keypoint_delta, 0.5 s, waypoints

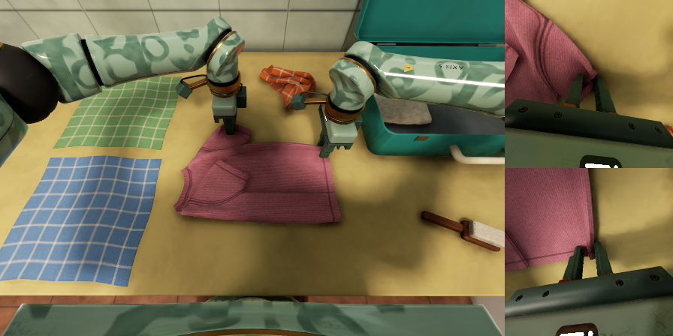R 172 444 311, 0 100 0, -1 0 100, 20. L -57 444 382, 1 100 0, 1 0 100, 21. Base. Head 0 60. Camera 1239, 0 87 50, 100 0 0

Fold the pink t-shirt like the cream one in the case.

R500503494500499508500499492 L500501495499499491499499507
